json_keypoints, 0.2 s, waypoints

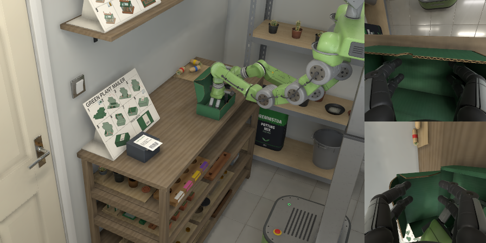R 642 -84 148, 88 -3 -48, -48 2 -88, 56, tips 18 -36 146, 18 36 146, -18 36 147, -18 -36 147. L 604 6 28, 0 -19 -98, 4 98 -19, 96, tips 18 56 147, 18 -56 147, -18 -56 147, -18 56 147. Base. Camera -120 1999 1306, 36 -76 -55, -90 -44 2
{"right": {"points": [537.0, -80.4, 205.9, 660.4, -84.6, 181.6, 624.0, -83.0, 115.0], "thumb": [18.3, -36.2, 146.4], "index": [18.4, 35.7, 146.3], "middle": [-18.4, 35.9, 146.7], "ring": [-18.4, -36.1, 146.7]}, "left": {"points": [603.6, 29.0, 145.8, 606.4, 62.7, 17.0, 601.9, -50.6, 39.0], "thumb": [18.4, 55.5, 146.9], "index": [18.4, -56.0, 146.9], "middle": [-18.4, -55.6, 146.8], "ring": [-18.4, 55.8, 146.7]}, "base": [0.0, 0.0, 0.000]}

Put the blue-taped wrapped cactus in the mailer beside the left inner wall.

{"right": {"points": [516.6, -82.1, 223.9, 637.3, -86.2, 188.6, 595.2, -84.7, 125.7], "thumb": [18.3, -36.1, 146.7], "index": [18.4, 35.2, 146.5], "middle": [-18.4, 36.0, 146.7], "ring": [-18.4, -35.7, 146.7]}, "left": {"points": [601.6, 34.0, 131.9, 602.6, 64.1, 1.8, 598.0, -50.1, 28.2], "thumb": [18.3, 57.7, 147.5], "index": [18.4, -56.1, 147.0], "middle": [-18.4, -56.8, 147.0], "ring": [-18.4, 57.6, 146.9]}, "base": [0.0, -0.1, 0.000]}
